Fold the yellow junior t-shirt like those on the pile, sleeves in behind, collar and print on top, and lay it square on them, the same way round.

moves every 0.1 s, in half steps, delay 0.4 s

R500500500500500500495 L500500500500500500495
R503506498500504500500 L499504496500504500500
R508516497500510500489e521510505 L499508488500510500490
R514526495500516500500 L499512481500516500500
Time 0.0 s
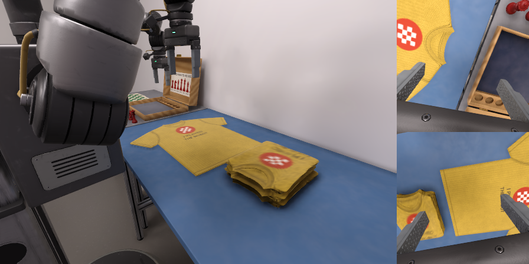C523 R489519401500600500436500577110e494432333 L450542511500600500435500576110e392464490

R516530495500520500494 L499514478500520500493
R518532494500522500500 L498518477500522500500
R518534494500524500493 L496518478500524500494
R518536494500524500500 L495520476500524500500
R518538494500526500493 L497522475500526500493
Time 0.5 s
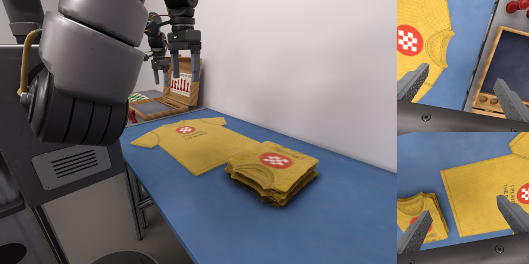C523 R490522400500600500441500580099e498434334 L450544509500600500440500580099e391464490

R518540494500526500500 L498524474500526500500
R521542495500528500493 L497524472500528500493
R520544493500528500500 L496526474500530500500
R520544493502530499494 L496526474500530500494
R518544494502530499500 L497526475500530500500
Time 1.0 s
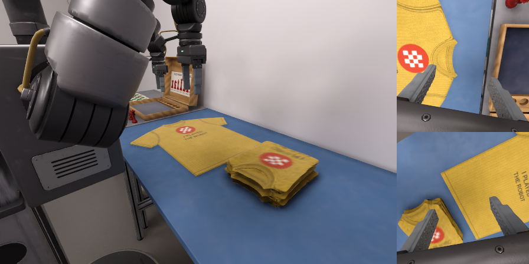C523 R496532399500600500461500592079e504437336 L449549502500600500461500592079e389466491

R518546494500532500494 L497528475500532500494
R518548494500532500500e523522515 L498530477497532500500
R518548494500532500495e522522516 L498530477498532501495e502528516
R516548495500532500500 L496530478500532500500e503532518
R516546495500534500496 L496532478500534500496
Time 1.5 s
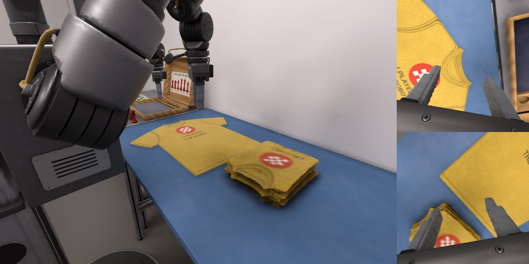C523 R501543397500600500487500599060e512443339 L448556495500600501487499599061e389468493

R516546495500534500500e535536514 L497532480500534500500
R515548494500534500500 L497532480500534500497
R514548495500532500500e535540514 L499532481500532500500
R512546496502532499496e538546512 L498534484500532500500
R510544497502532499500e538546512 L497532485500534500500e508524511
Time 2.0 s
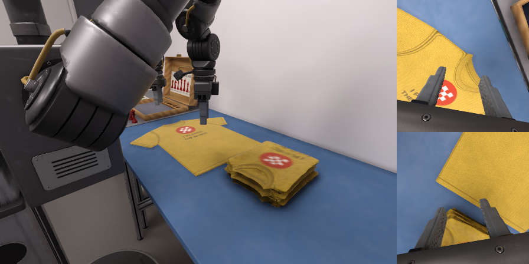C523 R505556396500600500516500599051e518449344 L447564490500600500516500599051e389474496

R510544497500532500500 L498532487500532500500e508524511
R510544497500532500500 L498532487500532500500e509520509
R508544497500532500500 L499532488500532500497e509522509
R506542498500528500500e519538513 L499530491500528500500e505532514
R506540498500524500500e527548510 L499530491500524500500e504534512
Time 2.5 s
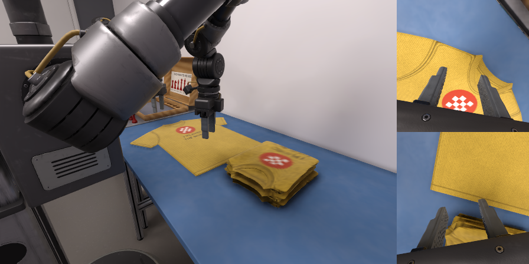C523 R508568395500600500544500590047e528460347 L447573485500600500545500589048e392478498

R506538498500520500500e527548507 L500530493500520500500
R506536498500518500500 L500528493500518500500
R504534499502516499500 L500528493500516500500
R502532499502516499500 L498528494500516500500
R502530499500514500500 L498526497500514500500
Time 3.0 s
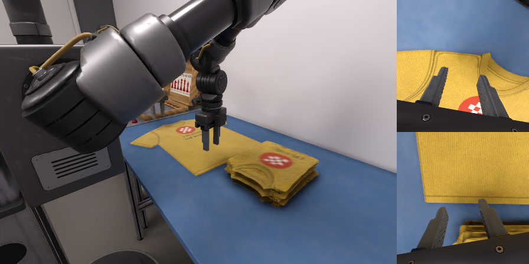C523 R510579395499600500565501576047e534471351 L447581483500600500566500576045e394485501

R503530500500514500500 L499524498499514498500
R502526499500512500500 L500522497499512498500
R502524499500512500500 L500520497500510500500
R502516499500508500500 L499514498500508500500
R500508500
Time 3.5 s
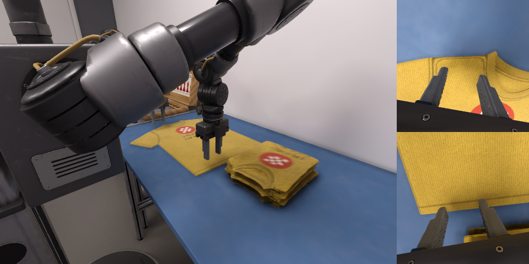C523 R511587394500600500575500566047e537479353 L446588482500600500576500565045e397490502

L500500500
hold
hold
R500502500 L500502500
R500510500 L500512500
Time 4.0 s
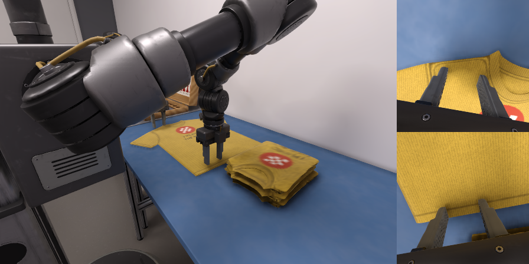C523 R512592394500600500580500560047e539483354 L447592481500600500580500560045e397493503

R500518500 L500518500
R500516500 L500516500
R502510499 L500510500
hold
R499504498 L499504498
R500506500500500500497 L499506498
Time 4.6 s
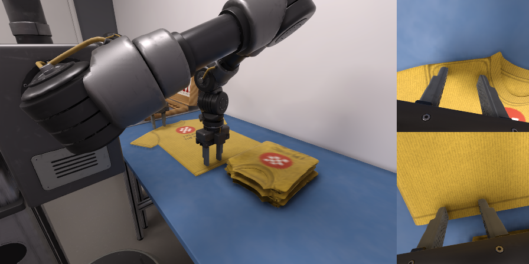C523 R512594394500600500580500560047e539485355 L446594481500600500580500560045e398494503

R500506500 L500506500
R500506500 L500506500
hold
R500504500
L500506500
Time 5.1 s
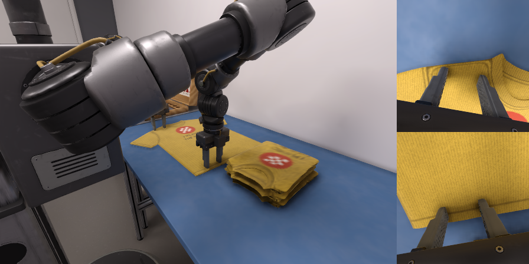C523 R512596394500600500580500560047e539486356 L446596481500600500580500560045e398495503

hold
R500504500500500500503
hold
hold
R500506500500500500497
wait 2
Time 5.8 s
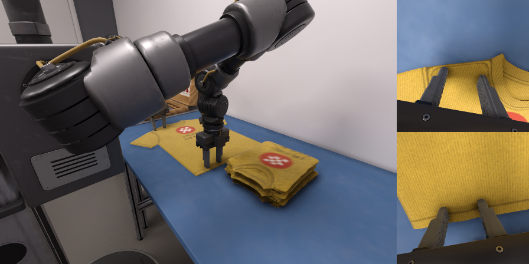C523 R512596394500600500580500560047e539486356 L446596481500600500580500560045e398496503

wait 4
R500504500500500500503
R500504500500500500497 L500506500500500500496
hold
hold
R503506500 L500504500
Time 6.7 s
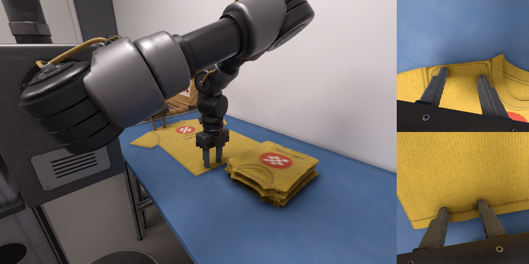C523 R512596394500600500580500560044e539487356 L446596481500600500580500560045e398496503

R503506500500500500495 L500504500501500502495
L500506500
R500504500
hold
R500506500500500500495 L500506500500500500495
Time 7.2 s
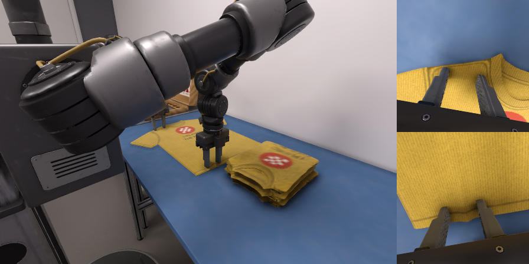C523 R512596394500600500580500560041e539487356 L446596481500600500580500560042e398496503

hold
R502504499
hold
R502506499500500500496 L500506500498500501496
hold
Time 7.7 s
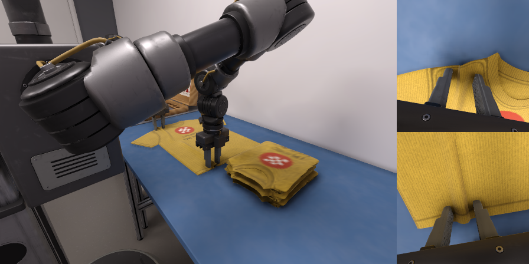C523 R512596394500600500580500560032e539487356 L447596481500600501580500560032e399495503

R500504500500500500495 L500506500500500500495
hold
hold
R500506500
R500506500500500500495 L500504500498500501495
hold
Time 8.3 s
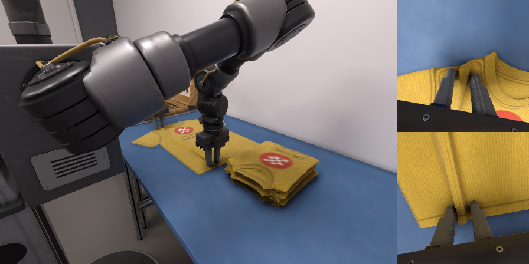C523 R512596394500600500580500560023e540487356 L447596481500600500580500560024e399496503

R503504500 L500506500500500500500
hold
R502506499498500501496 L500506500500500500495
hold
hold
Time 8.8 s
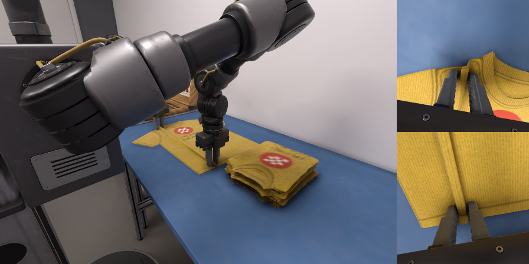C523 R511596394500600500580500560018e540487356 L447596481500600500580500560019e399496503

R500504500
R500504500500500500492 L498506501500500500493
R500506500500500500493 L498506501500500500493
R500506500500500500495
hold
hold
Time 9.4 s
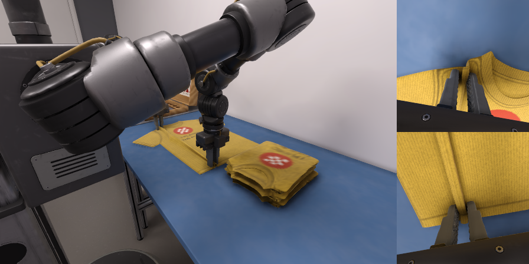C523 R512596394500600500580500560015e540487356 L447596481500600500580500560014e399496503

R502504499
hold
hold
R500506500
hold
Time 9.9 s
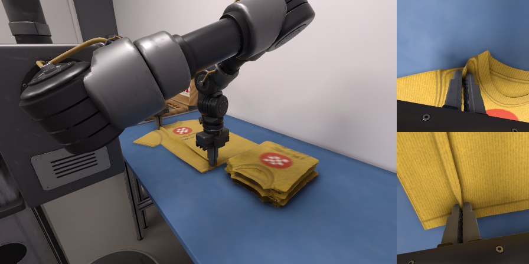C523 R512596394500600500580500560003e540487356 L447596481501600500580499560006e398496503

hold
hold
R502504499
hold
hold
R500506500
hold
hold
hold
R500504500
hold
hold
hold
R500506500
hold
hold
R502504499
hold
R500506500
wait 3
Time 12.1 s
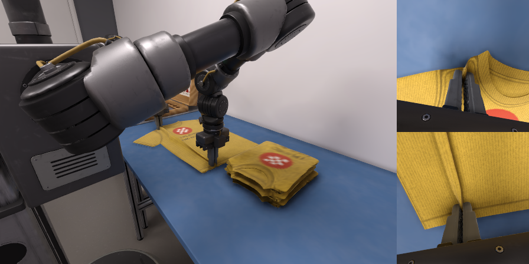C523 R512596394500600500580500560003e540487356 L447596481501600500580499560005e398496503

R500504500
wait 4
R500506500
hold
hold
R502504499
hold
hold
R500506500
hold
hold
R500504500
hold
hold
hold
R500506500
hold
hold
R500504500
hold
hold
R502500499 L500500503
R502496499 L500496503500500503500
R503490500 L501492502
R504486502 L503486500
R504482502 L504482502
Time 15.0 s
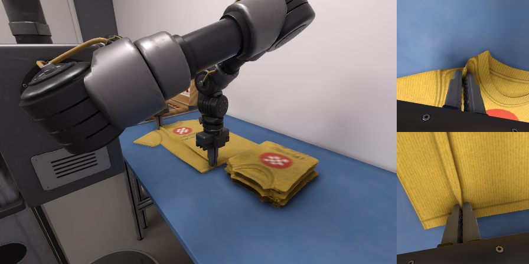C523 R512596394500600500580500560003e540487356 L447596481501600500580499560005e398496503

R504482502 L504480505500500500495
R506480501 L504480505
R507480502 L505480504
R508478504 L506478505
R509476506 L508476507
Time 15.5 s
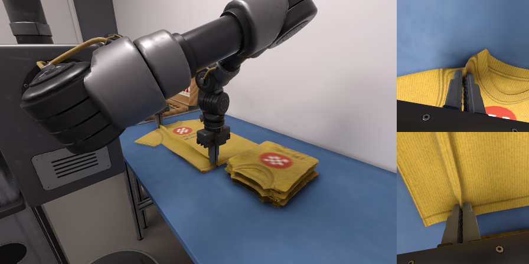C523 R512593394500600500580500560003e539485354 L447593482500600500580500560005e398494503

R512472506 L511472509
R513470508 L514470509
R515468511 L515468511
R518468514 L517468513
R519468513 L518468514
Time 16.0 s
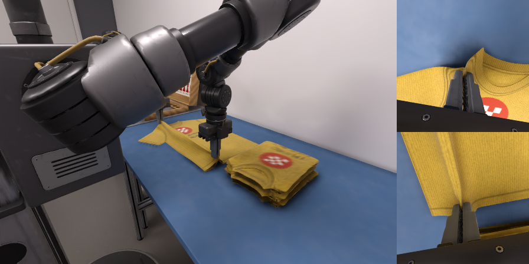C523 R514587395500600500580500560003e539481352 L448587483500600500580500560004e397491502

R521466515 L521466515501498502500
R522464516 L523466515e512474486
R522466516 L525466517
R522466516e486476501 L523466518
R522468516 L522468516
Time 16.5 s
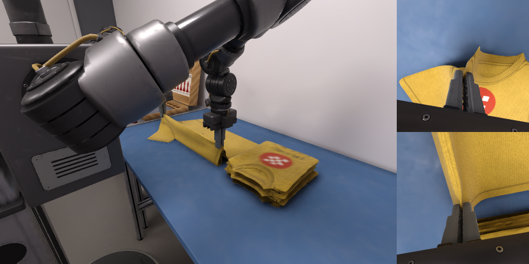C523 R518579398500600500580500560003e538476350 L453579486500600500580500560004e398486500

R523470518 L523468518
R525470517 L523470518
R525470517 L525472517
R526472518 L525472517
R527472520 L526472518
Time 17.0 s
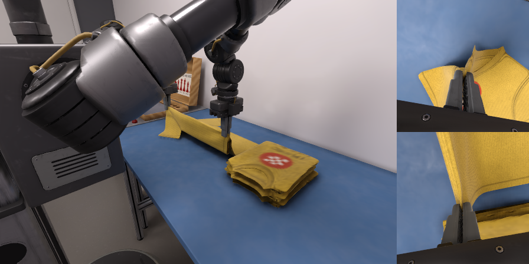C523 R524570403500600500580500560003e535470349 L459571490499600500580501560004e401481497

R526472518499500498500 L525472521
R526474518 L527474520
R526474518 L526474518
R526476518 L526476518
R523478518 L524478520
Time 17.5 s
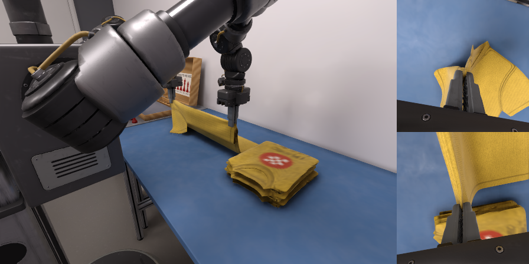C523 R530563408500600500580500560003e532468349 L465563495499600500580501560004e406477494

R523478518 L523480518
R525478517e498508511 L523480518
R523480515 L522480516
R523484515 L521482515
R521486515 L521484515
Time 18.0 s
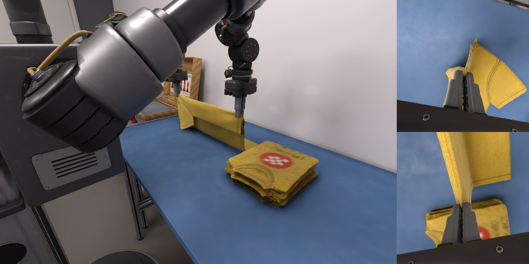C523 R537556412500600500580500560003e529466353 L472557500499600500580501560004e412475490

R515486514 L517488513
R509492509 L510492507
R504496502
hold
hold
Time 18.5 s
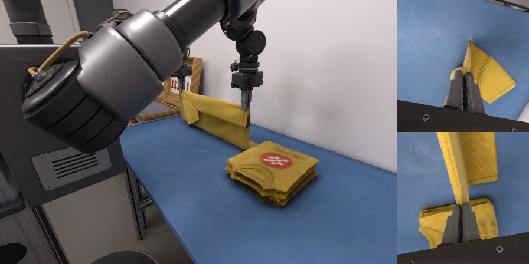C523 R543552417500600500580500560003e528467356 L477552504499600500580501560004e419474486

hold
hold
hold
hold
hold
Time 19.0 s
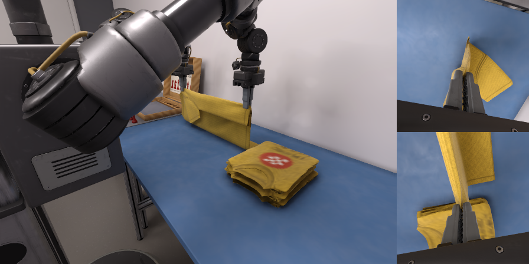C523 R544551418500600500580500560003e527466358 L479551505499600500580501560004e420474485

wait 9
R499506498 L499504498
R498512497 L496510498
R496516498 L496514498
R495514496 L495514496499502498500
R495514496 L494514495
R494514495 L491512494e486500508
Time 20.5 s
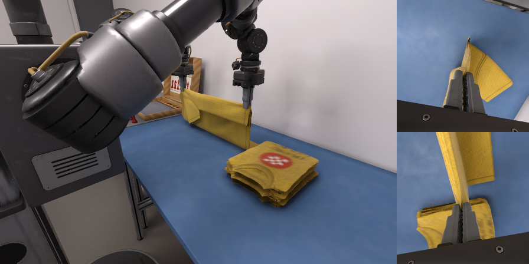C523 R544551418500600500580500560003e527467358 L479551505499600500580501560004e420474485

R490514493502500499500 L491512494e485498506
R489512491 L490512493500500497500
R487510489502500499500 L487510489
R483510487503500498500 L482510489503500498500
R479510485 L479508485503500498500
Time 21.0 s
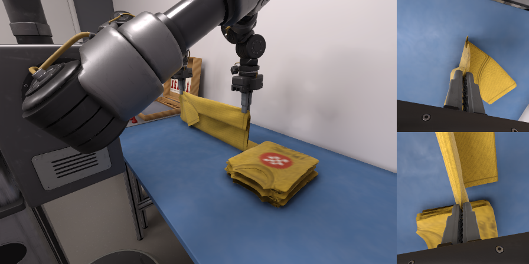C523 R543555417500600500580500560003e529468357 L477555504500600500580500560004e418475487

R478510484503500498500 L477510482502500496500
R478510484 L477510482
R477510482502500496500 L475512483500500497500
R478512484502500496500 L478512484502500496500
R478514484504500495500 L479514485504500495500
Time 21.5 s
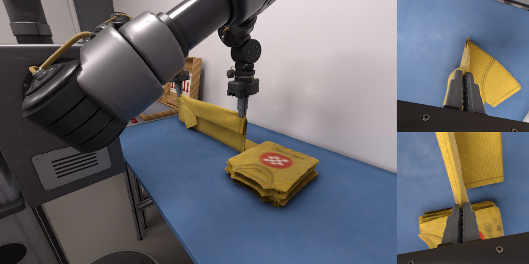C523 R539558414502600502580497560003e531469353 L473558502502600502580498560004e412475491

R479516485504500495500 L479516485504500495500
R479518485504500495500 L479518485504500495500
R479520485504500495500 L481520484504500495500
R481522484504500495500 L482520486504500495500
R482522486504500495500 L482520486504500495500
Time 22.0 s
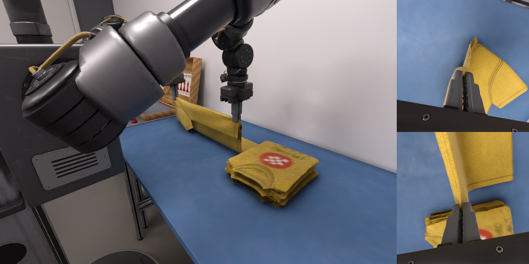C523 R533561410505600504580493560003e534469349 L468561497506600504580493560004e404477494

R482522486504500495500 L479520485504500495500
R481522487504500495500 L479522485504500495500
R481522487504500495500 L481524487504500495500
R482522486504500495500 L481524487504500495500e485508506
R482522486504500495500 L482524486504500495500
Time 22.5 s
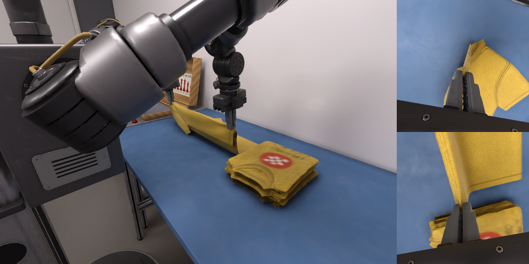C523 R528567406510599508579488560003e535470347 L463566494510599507580488559004e398479498

R481522484504500495500 L482522486504500495500
R481524487504500495500 L483522487504500495500
R483524487504500495500 L482522489504500495500
R483522487504500495500 L482522489504500495500
R483522487504500495500 L483522487504500495500
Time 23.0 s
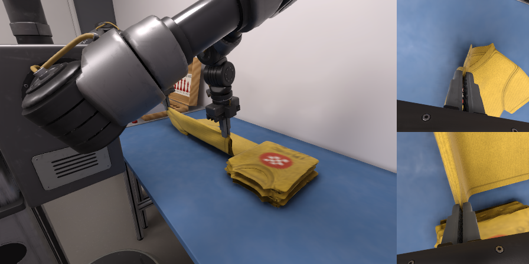C523 R524572403514598511579482559003e536473348 L458572490515598510579482559004e393482500

R483522487504500495500e496508518 L485522486504500495500
R483522487e496504515 L483522487502500496500
R485520489503500498500 L485522489502500496500
R485520489505500496500 L485520489502500496500
R486522488504500495500 L485520489504500495500
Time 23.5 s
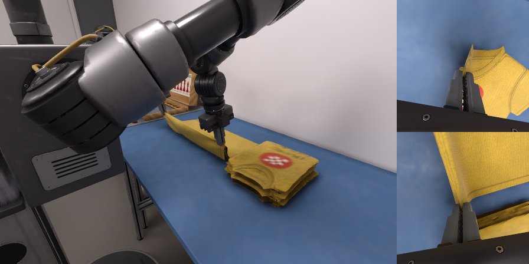C523 R519578400519597514578476558003e537475351 L454578487519597514578477558004e391486502

R486520488502500496500 L485520489
R486518491502500496500 L487518489503500498500
R486518491502500496500 L487518489503500498500
R487518489502500496500 L487518489502500496500
R487516489 L486516491502500496500
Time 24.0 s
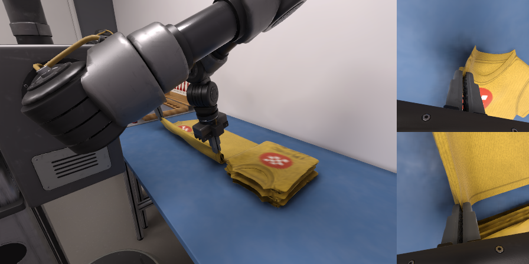C523 R515583397522596517577472557003e536478355 L450583484522596516577473558004e389490503

R487514489503500498500 L486514491
R489514491 L487514492502500499500
R489514491500500497500 L489514491503500498500
R489514491500500497500 L489512491e506504501
R490512493 L490512493e501500502
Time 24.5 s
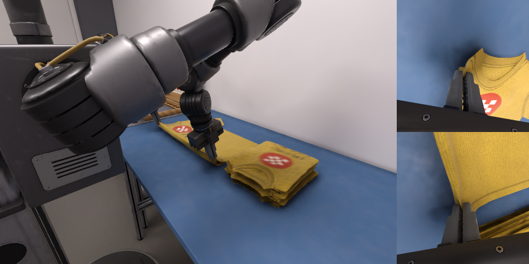C523 R512588394525595519576469557003e534481361 L447588481525595518576469557004e389493504

R490510493502500499500 L491510494500500497500
R492510493502500499500 L492510493
R495506496
L498502497
hold
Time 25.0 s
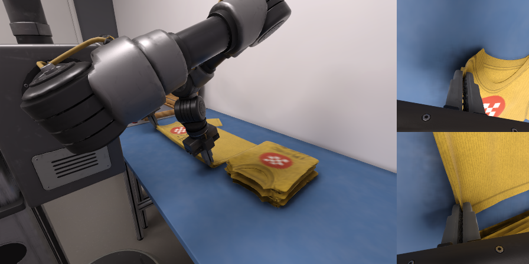C523 R509592392526594520575467557003e532484366 L443592479527594520576467556004e390495505

hold
hold
R499498498500500500512 L500498500502500499512
R499498496500500500519 L500498500503500500518
R499498496 L497498500
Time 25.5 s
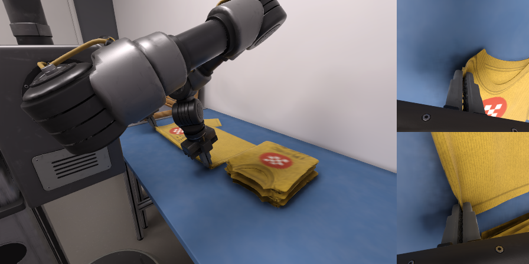C523 R508594391527594521575466556003e532485367 L442593478528594520575466556004e390496505

R498496497499500498524 L498496497500498500509
R494494495498500501500 L495494496498498501500
R491490494498500504528 L491490494496500505504
R490486493496500505500 L490486493495500506500
R491484491495500506528 L491484491496500508505
R494482495493500508500 L492482493496500508500
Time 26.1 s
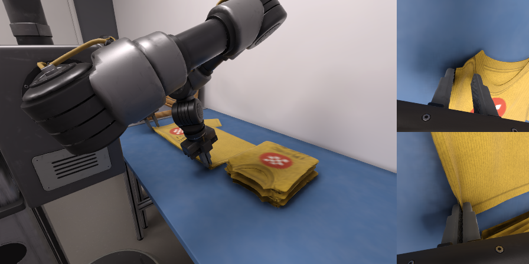C523 R507593390527594520575466556003e531485368 L442593478527594521575466556027e391496505

R496482498493500508505 L495482496494500509505
R500480500493500510500 L500480500493500510500
R500478500492500513505 L501480502491500511505
R504478502491502514500e512480462 L504476502489500513500
R505478504491500511500e508480470 L507476502491500511500
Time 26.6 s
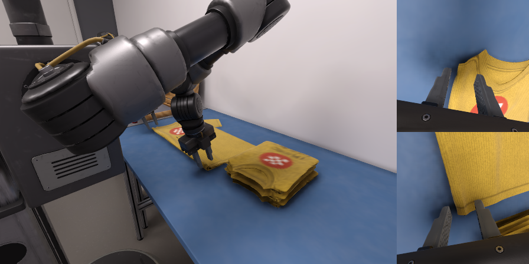C523 R505590389523596517577472558036e532481364 L440590476522596517577472558036e390492504

R504484505495500506500 L505482504495500506500
R501492502 L501494502498500504500
R500498500
hold
hold
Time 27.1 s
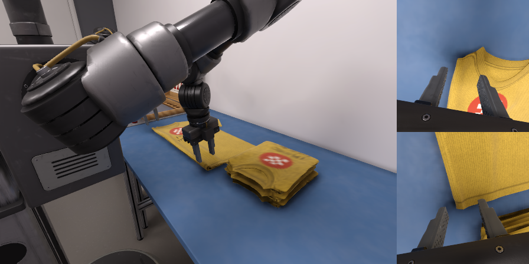C523 R506584389513599509579484559046e535476355 L440584477512599510579484559046e389487502

R509496506498500504500 L508496504498500501500
R515492511496500505500 L515492511497500502500
R522490516495500506500 L523490515495500506500
R527492520496500508500 L526492518495500506500
R532492524496500508500 L531492522495500506500
